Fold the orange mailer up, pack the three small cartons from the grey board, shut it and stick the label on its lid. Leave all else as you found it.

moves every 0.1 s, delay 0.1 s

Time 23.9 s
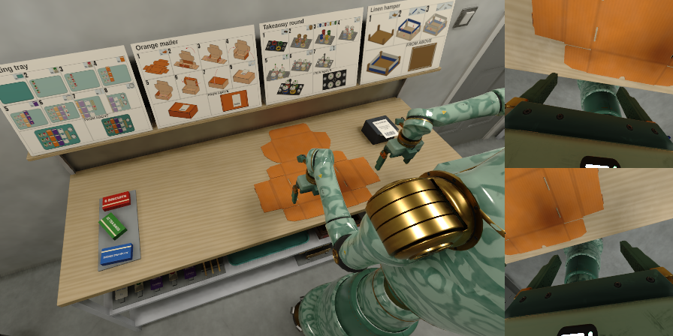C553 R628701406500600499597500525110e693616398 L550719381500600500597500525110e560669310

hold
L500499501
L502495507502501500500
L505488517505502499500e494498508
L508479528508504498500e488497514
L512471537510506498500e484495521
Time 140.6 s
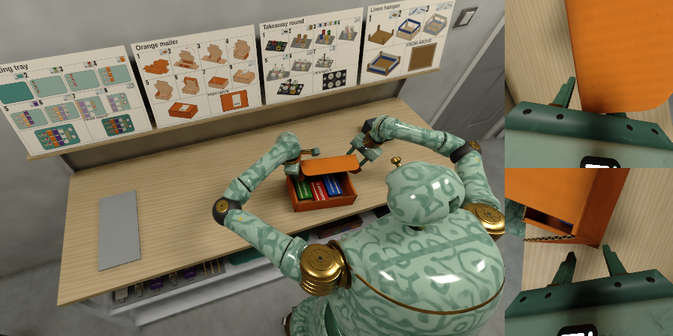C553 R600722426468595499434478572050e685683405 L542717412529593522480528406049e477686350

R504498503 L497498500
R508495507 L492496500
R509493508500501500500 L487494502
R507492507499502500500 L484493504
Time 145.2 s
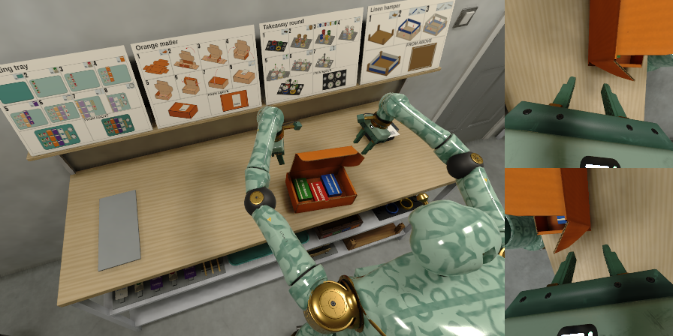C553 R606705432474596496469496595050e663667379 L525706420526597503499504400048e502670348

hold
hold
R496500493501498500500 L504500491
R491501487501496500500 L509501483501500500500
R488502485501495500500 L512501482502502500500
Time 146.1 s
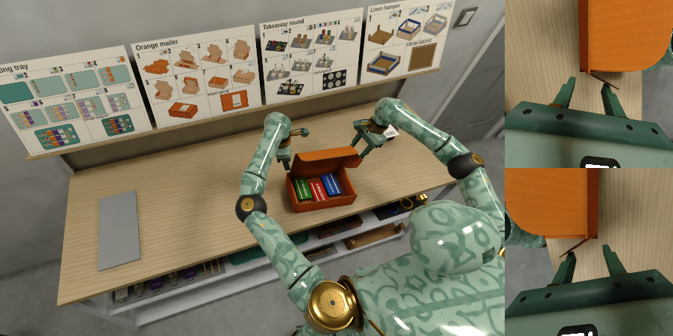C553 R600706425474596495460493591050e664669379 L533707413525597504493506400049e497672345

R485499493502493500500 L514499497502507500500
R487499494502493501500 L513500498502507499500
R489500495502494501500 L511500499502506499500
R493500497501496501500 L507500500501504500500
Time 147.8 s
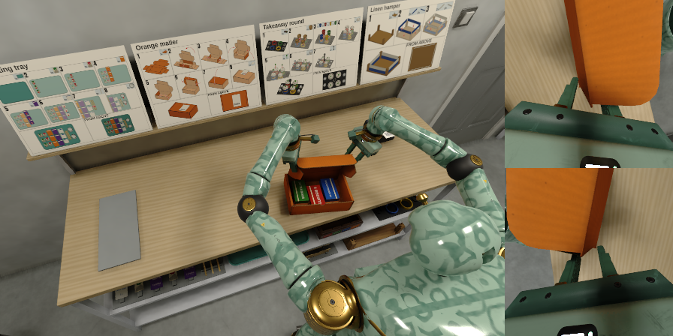C553 R593707418474596497452489587032e665670379 L539708411526597503473510404039e497674345

R500500499499501500492 L500499499500500500494
hold
hold
hold
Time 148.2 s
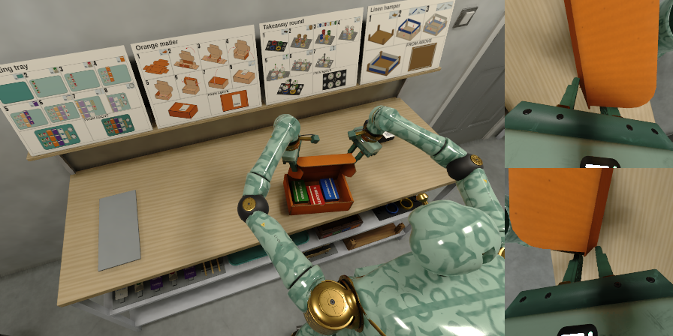C553 R593707418474596497453490587024e665670379 L539708411526597503473510404035e497674345

hold
hold
R501500499499508500500
R502500499497515500500
R502500499496518500500
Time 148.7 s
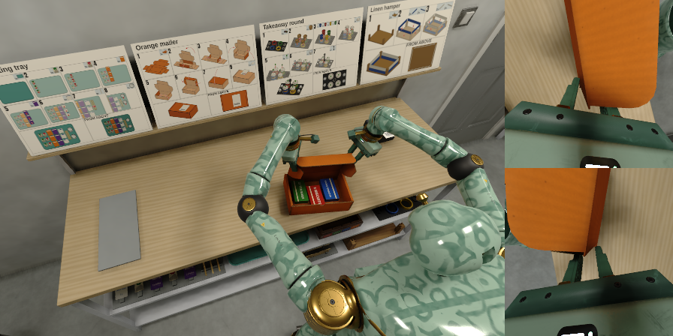C553 R594707418474597498462492592024e666669379 L539708411526597503473510404035e497674345

R502500498495518500500
R502500498495518500500
R501500498495518501500
R500500498495518500500
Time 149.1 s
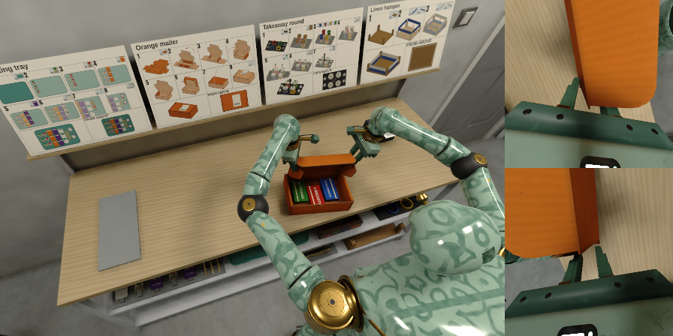C553 R595708418474596498486499599024e667668379 L539708411526597503473510404035e497674345

R500500497495517500500
R500500497495518500500
R500500497496518500500
R500500498497512500500
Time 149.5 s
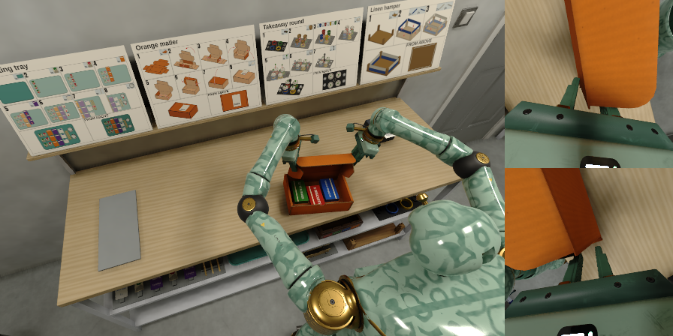C553 R595708417474597498511505599024e668666379 L539708411526597503473510404035e497674345

hold
hold
hold
R498500499 L501500499500502500500
R497501497 L501501499501504500500
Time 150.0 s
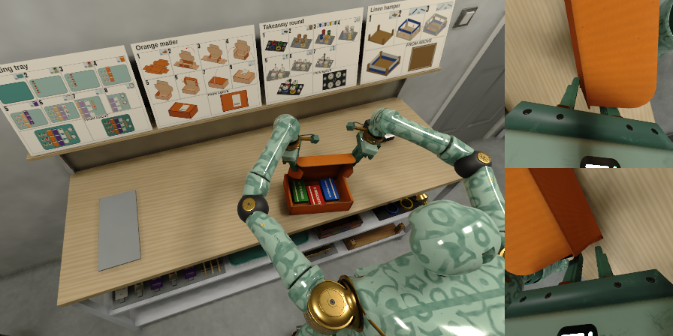C553 R595708417474597497515507599024e668666379 L539708411526597503473510404035e498674345

R497502495502501501500 L501502497502503500500
R498504493504501501500 L501504494504500500500
R499505492506502501500 L500506492505499500500
R500506491507502500500 L500507490506498500500
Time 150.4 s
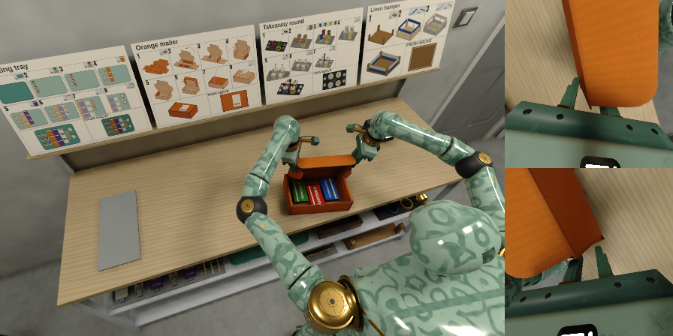C553 R594709415473596501516503599024e671667378 L539708410526596506470514406035e494677343

R501506491508502501500 L500508489508498500500
R501507490508503501500e514500497 L500510489509498501500
R501508490510503501500e513500497 L500511489509497501500
R501508491510503501500 L500511490509497501500
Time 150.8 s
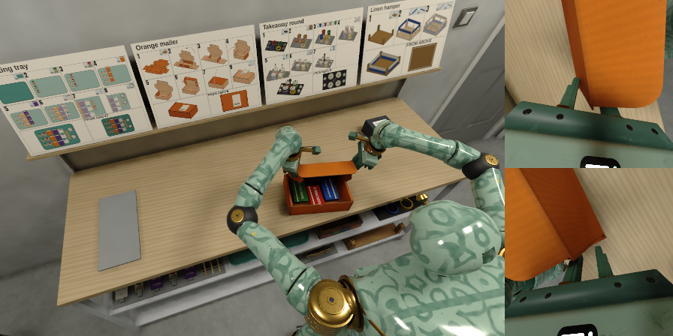C553 R595712411473595514519491598024e677667378 L539711406524595519473525407035e487681337

R500505494506502501500 L500508493506498500500
R500502497 L500504497502500500500
hold
R500499500500500500500
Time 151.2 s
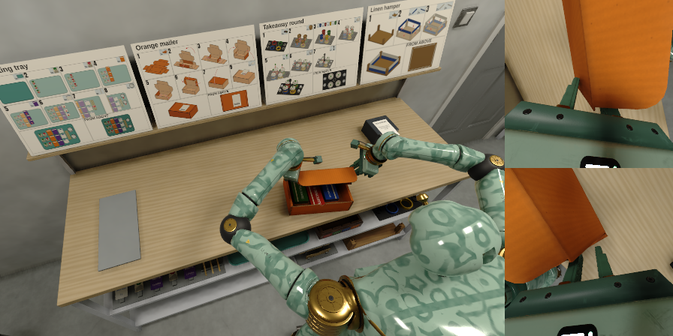C553 R595714409472594522522484596024e679668377 L540713404524593527475532409035e485684334

hold
hold
R499504496503500501500 L500505496505499501500
R499508492506501501500 L500508492511498502500
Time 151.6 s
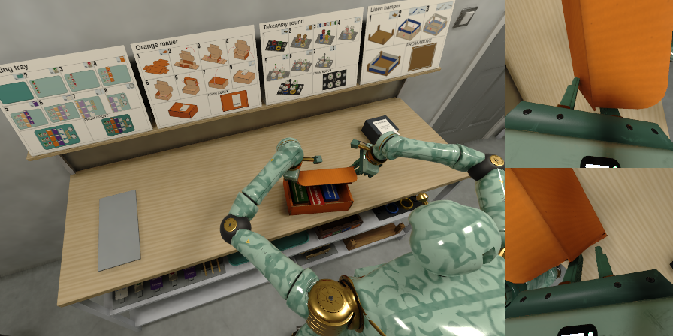C553 R595714409472594522521484596024e679668377 L540713404524593527475533409035e484684333

R500511491506502500500 L500511490514497502500
R500511492505502500500 L501511491513497501500
R500512493 L501512492511497501500
R500512494 L501512492509497501500
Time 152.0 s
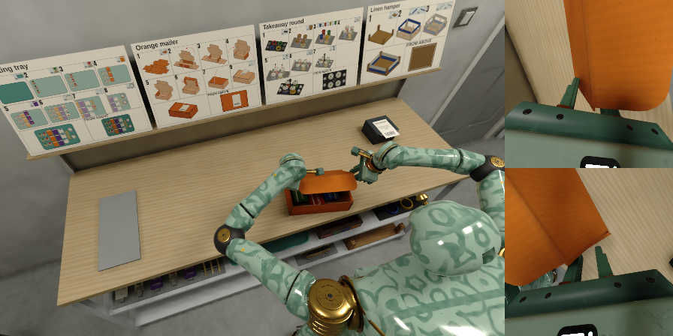C553 R595719406473591531524476594024e681670377 L540717400520587546477549416035e479690325

R500512496498498500500 L502512493506499500500
R500511497496496500500 L502511493503502500503
R501510499494494499500 L500512493497505500500
R504508500493492498521 L498512492491507500516
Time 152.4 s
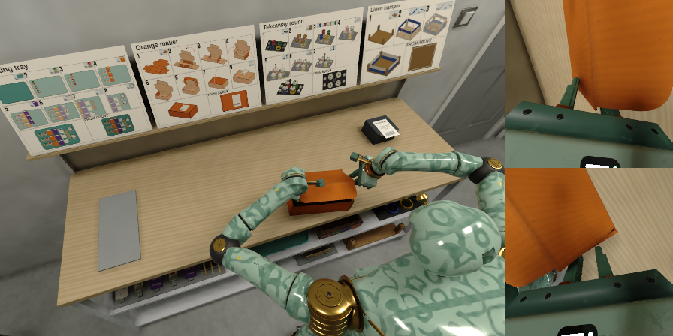C553 R595724404472592526520479596024e681673377 L540721397520582553477557421039e477694321

R505504502492490498500 L497509491486508499500
R506501503490488498540 L496505491484508499512
R504500502491489501540 L496503491482507499500
R501502501493491505521 L496501492481506499511
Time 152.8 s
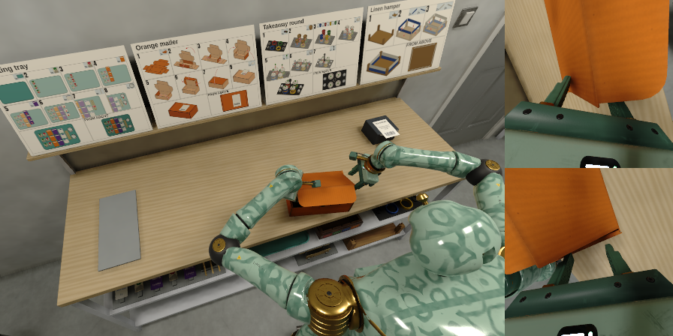C553 R598725405472596510504491599085e681675377 L539724394527590535469542415066e477691323

R500503500494492507500 L496500492481506500500
R499504500495492507500 L496498493482506500506
R497506500497494505500 L497498495488504500500
R495507500498497503500
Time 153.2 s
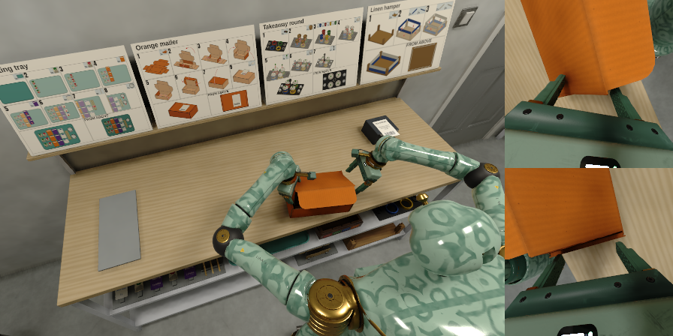C553 R597727405463593498493499600095e682680377 L538723391531595508462520410084e480687328

R495505499499499501500
hold
hold
hold
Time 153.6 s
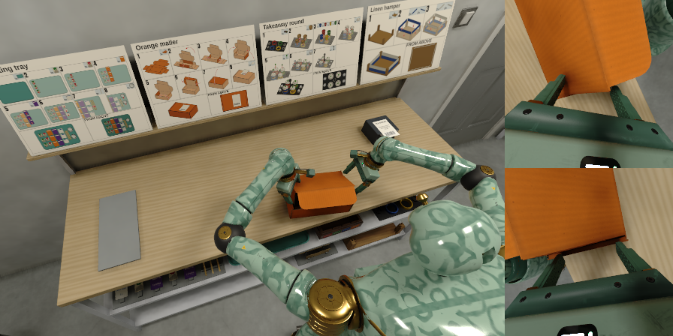C553 R596729405462592496491500600095e681681377 L537723391531595507462519410084e480687329

R499499496500498500500
R499500494500496500500
R499503495
R499507498
R499509499
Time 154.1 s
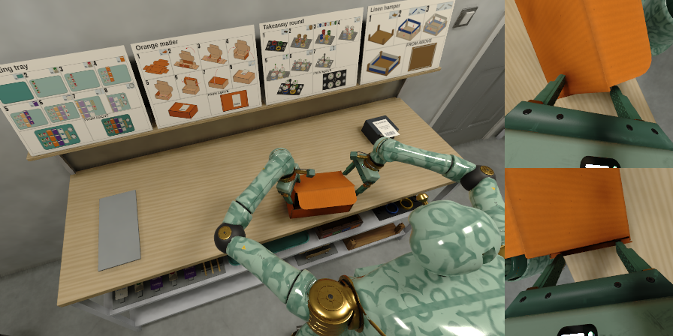C553 R596730404462592495488500599095e681682377 L537723391531595507462519410084e480687329

R499508500
R499508500
R498511500 L500500499499500500508
L500499497493499500500
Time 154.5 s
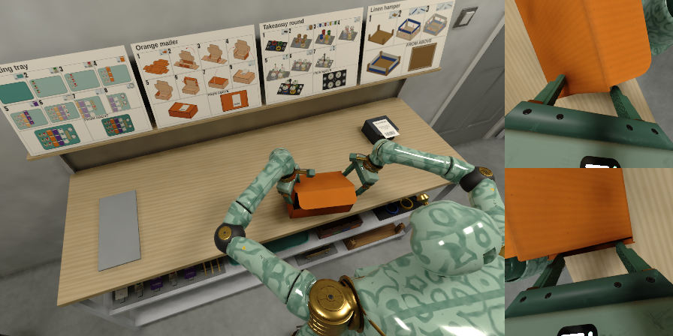C553 R595731404461592495488500599095e681684377 L537723391531595507462519410084e481687329

L499497495486498501514
L499494492483497503500
L499491489483495505500
L501487485486491508500
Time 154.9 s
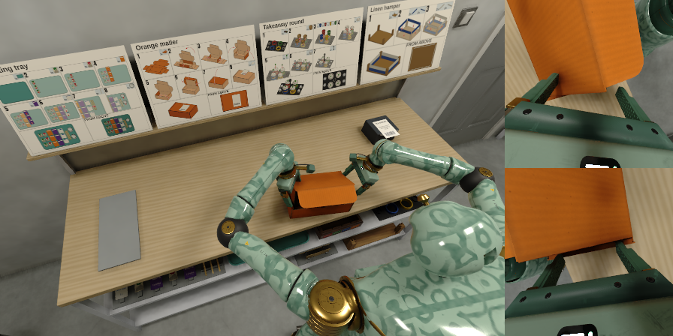C553 R595732404461592495488500599095e681684377 L537721388530595490465501406107e484681333

L505485483489486512500
L508487486492481516500
L510490491494479518500
L509494496496480517500
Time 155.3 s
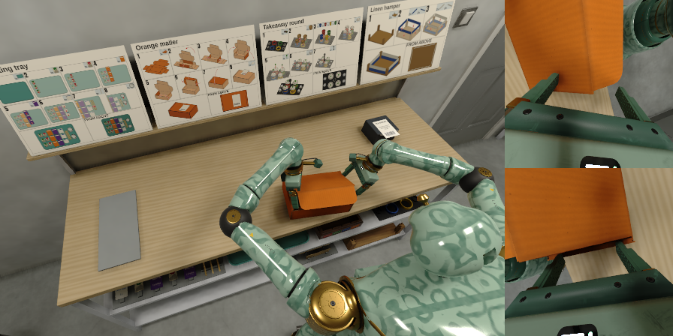C553 R595732404461592494487500599095e681684377 L540716382516597481489483402106e487670337

L508498499499483514478
L504504504506489509500
L500508508513496504472
L498508508518499501500
